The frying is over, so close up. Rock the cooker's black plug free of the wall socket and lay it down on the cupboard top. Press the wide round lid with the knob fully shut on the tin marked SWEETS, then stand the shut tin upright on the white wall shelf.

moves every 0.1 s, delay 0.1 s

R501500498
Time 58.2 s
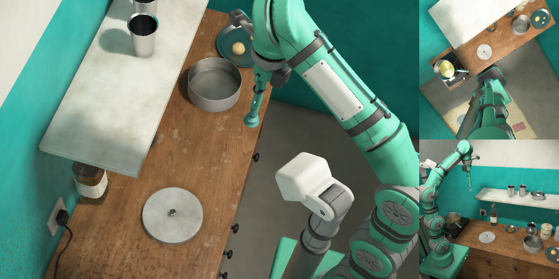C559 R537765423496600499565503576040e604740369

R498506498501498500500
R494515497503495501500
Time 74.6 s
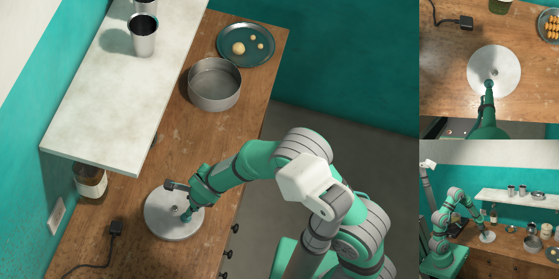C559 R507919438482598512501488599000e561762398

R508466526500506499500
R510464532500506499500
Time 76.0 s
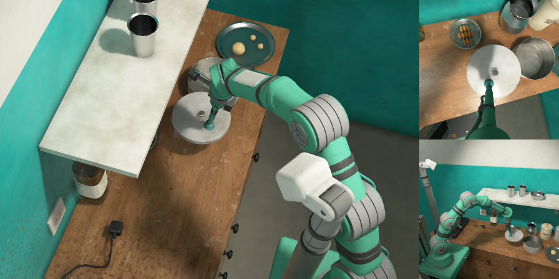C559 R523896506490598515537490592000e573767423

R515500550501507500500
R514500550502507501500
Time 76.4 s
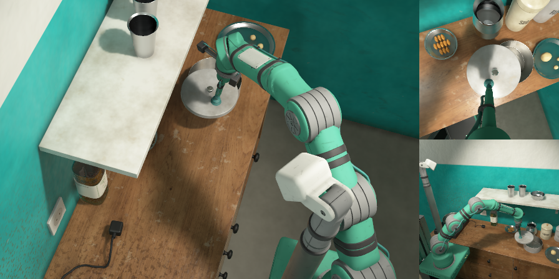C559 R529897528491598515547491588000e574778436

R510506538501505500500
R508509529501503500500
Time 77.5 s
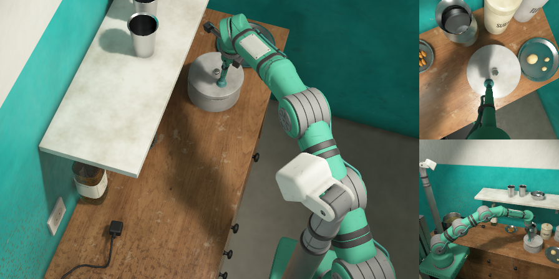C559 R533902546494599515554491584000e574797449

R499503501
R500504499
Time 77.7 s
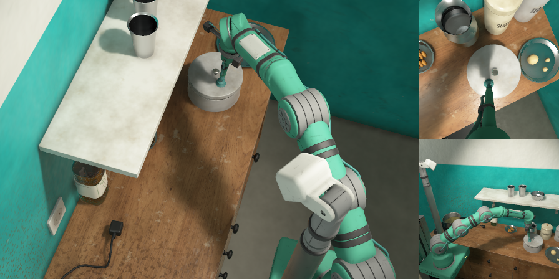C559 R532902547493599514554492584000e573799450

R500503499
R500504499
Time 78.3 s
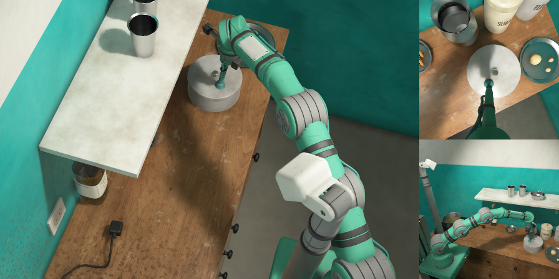C559 R532905547493599514554492584000e573801451

R501504499
R501504499
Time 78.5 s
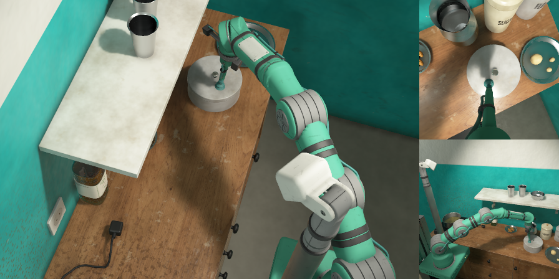C559 R532907547493599514554492584000e573801451

R501505499
R500505498
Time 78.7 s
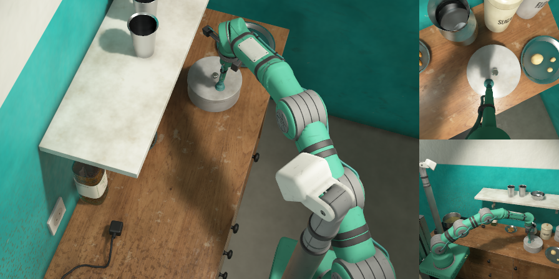C559 R532908547493599514554492584000e573802451

R501507498
R500508498
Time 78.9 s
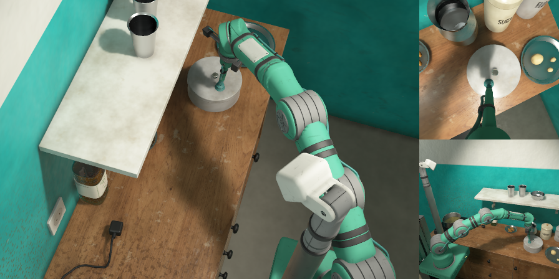C559 R532908547493599514554492584000e573802451

R500511498
R500513498
R501499499
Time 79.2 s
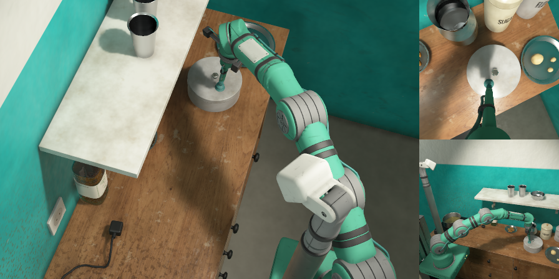C559 R532908547493599514554492584000e573802451

hold
hold
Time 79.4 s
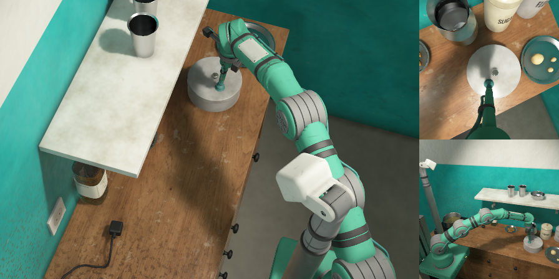C559 R532908547493599514554492584000e573802451

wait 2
R500499498
R500499499502500501500
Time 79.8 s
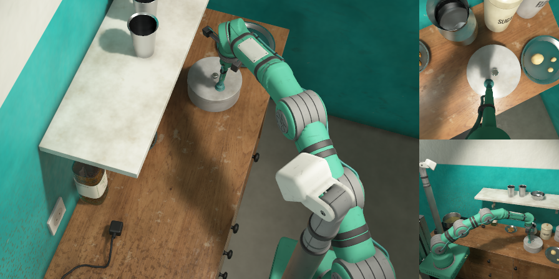C559 R532908547493599514554492584000e573802451

R500500499507499503500
R500501500511499505500
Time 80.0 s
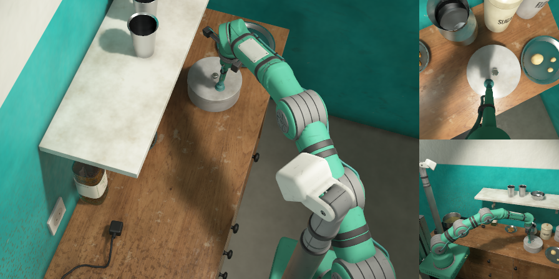C559 R532908547492599515554491584000e573802451

R500501501514500506500
R500501500514500505500
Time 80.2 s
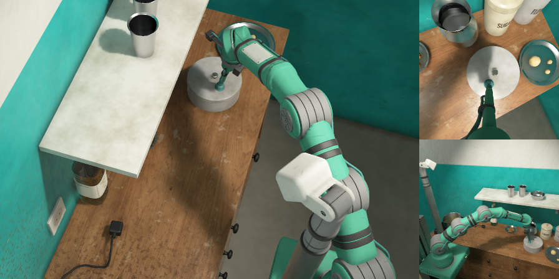C559 R532908548488596524554486583000e574796448

R501501499509500503500
R501500499
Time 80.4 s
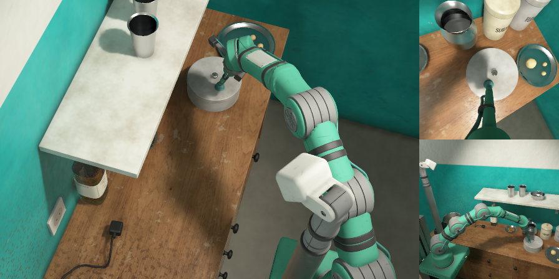C559 R532908548485594532555481582000e576790445

R501496499
R501491499
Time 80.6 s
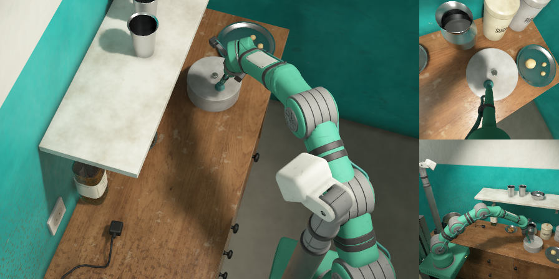C559 R532908548485594532555481581000e576790444

R501486500
R500484500
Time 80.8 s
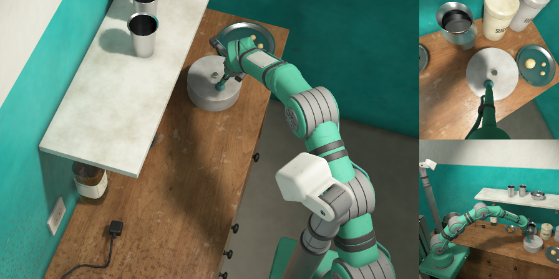C559 R532907548485593532555481581000e576789444

R500489499
hold
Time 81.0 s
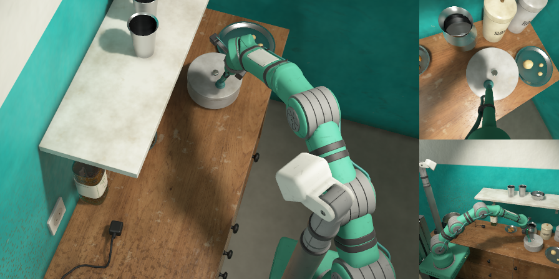C559 R532904548485593533555480581000e576787443

R501496499502500501500
hold
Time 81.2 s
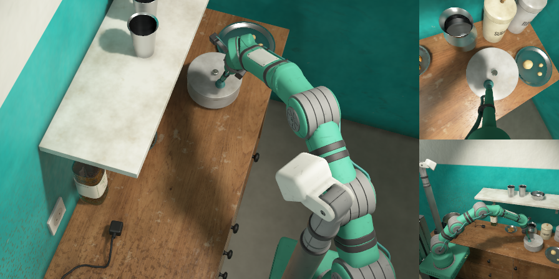C559 R532904548485593533555480581000e576787443

hold
hold
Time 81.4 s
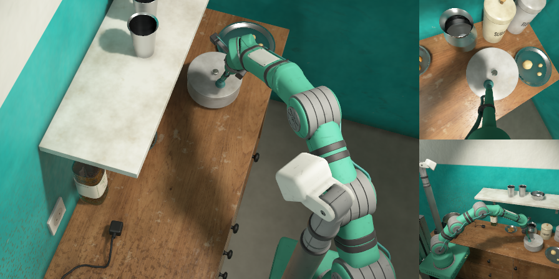C559 R532903548485593533555480581000e577787443

R503491494
R506484489
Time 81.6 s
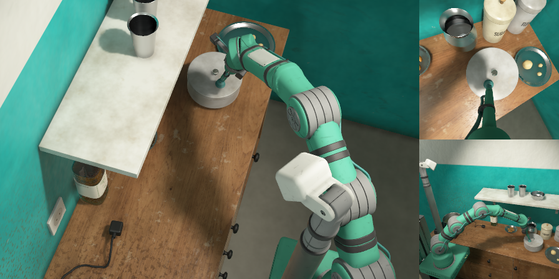C559 R532903548485593533555480581000e577787443

R509476485
R512473480500501500500
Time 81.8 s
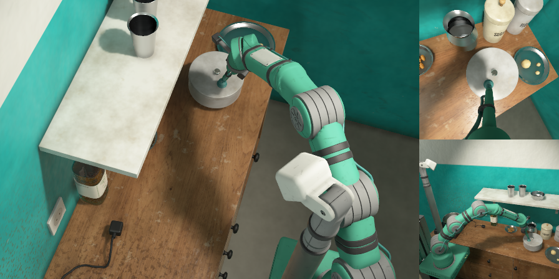C559 R533899545484593534555480581000e578783441

R514467476
R516462473500501500500
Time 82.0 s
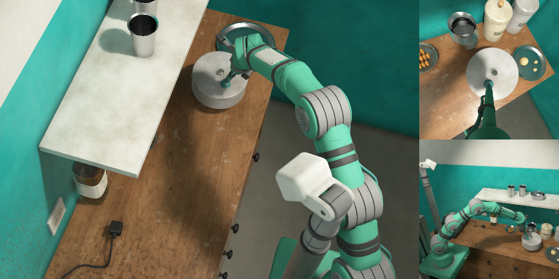C559 R536894541485593533556480581000e580778437

R516458470499500500500
R515458469499500500500
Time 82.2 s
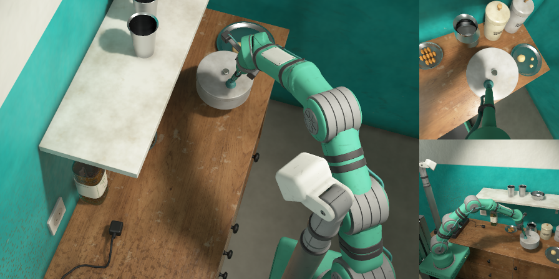C559 R540885535485593533556480581000e582771431

R512458468
R509457468500499500500
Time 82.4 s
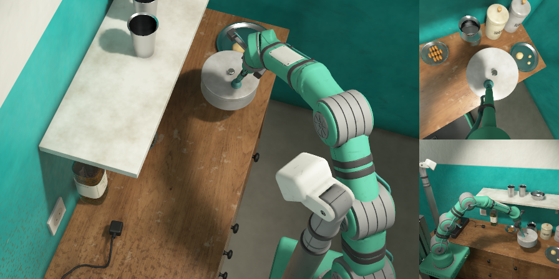C559 R543877528485594532556481581000e585764424

R506457467500498500500
R504457467500498500500
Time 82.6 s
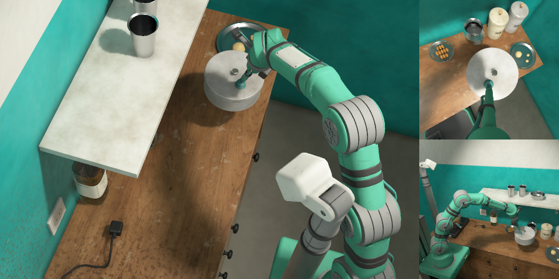C559 R544868521485594532555481581000e588758416

R501457466500497500500
R498457466500496500500
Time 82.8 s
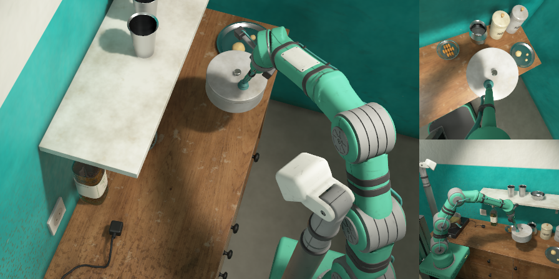C559 R545859514485594531554481582000e591752409

R495458466500496500500
R493458466501495500500
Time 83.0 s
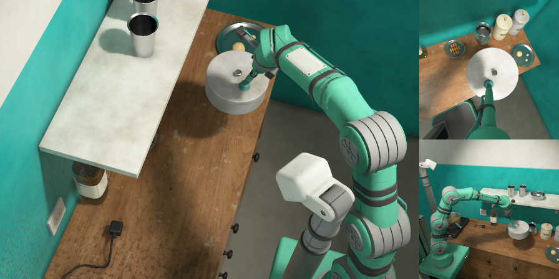C559 R545850507484594530551482584000e593748401

R492459466501495501500
R491459465501495501500
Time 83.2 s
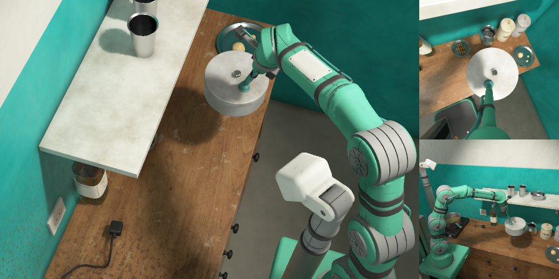C559 R543841500483594530548481586000e596745393

R491459466500495501500
R491458466500494501500
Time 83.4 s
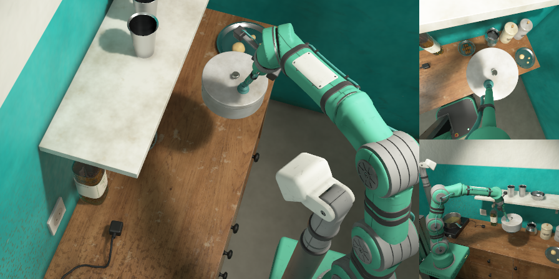C559 R541833493482594529545481587000e598743386

R491458466501494500500
R491458465501495501500
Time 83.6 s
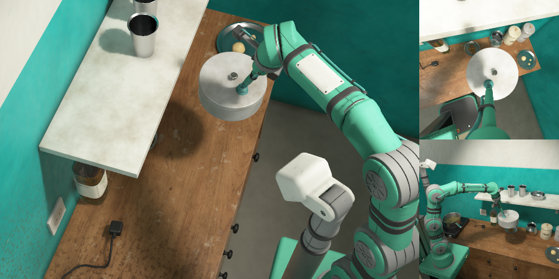C559 R540824486481594528541482589000e600742380

R491458465501495501500
R491458466501495501500
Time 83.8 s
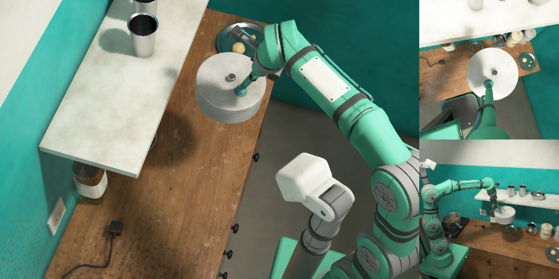C559 R538816478480594528538481591000e603741375

R490458466501494501500
R490459466501494501500
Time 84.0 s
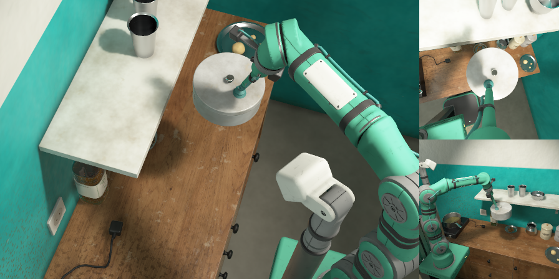C559 R536807471479594527534481592000e606740370

R489459466501494501500
R485460466500494501500
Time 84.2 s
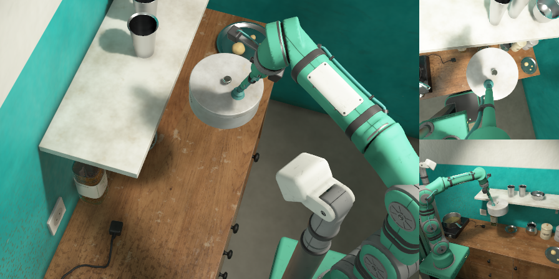C559 R534799464478594527530480593000e608740366

R476465469500493501500
R466471473501493501500
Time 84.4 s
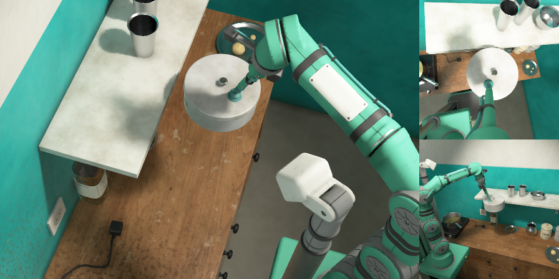C559 R530790457477594525526481595000e609740364

R458481479501492501500
R453490486500492501500
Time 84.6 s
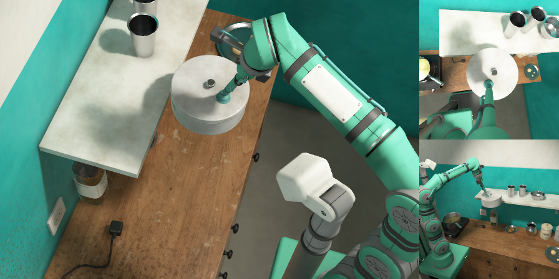C559 R522785452476594525521480596000e608740366

R450497492500492502500
R449501496501492502500
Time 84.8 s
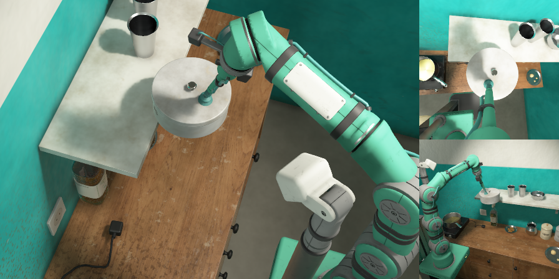C559 R511784449475594522515481597000e603740370

R449503497501493502500
R449504498501493502500
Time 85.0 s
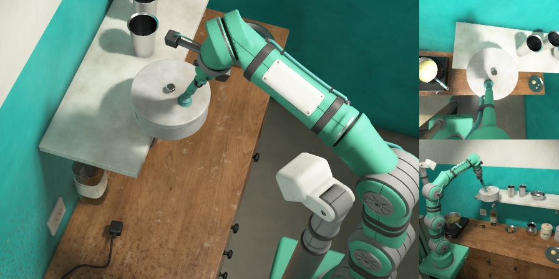C559 R500785449474594521509481598000e596741375

R453504498501493502500
R458503497501494502500
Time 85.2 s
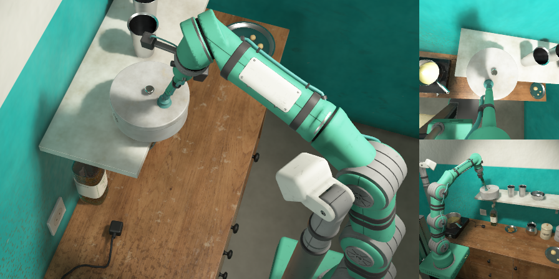C559 R488786448473594519504481598000e588743380

R463503498501495502500
R467503498501495502500
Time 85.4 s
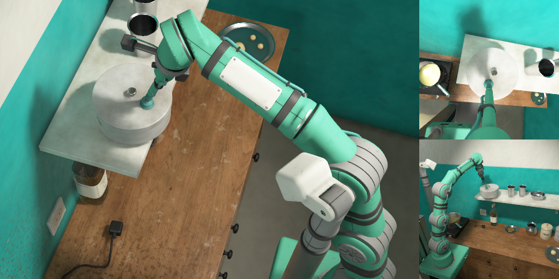C559 R479787448472594518500481598000e581745383

R473504498500496502500
R478504498500497501500
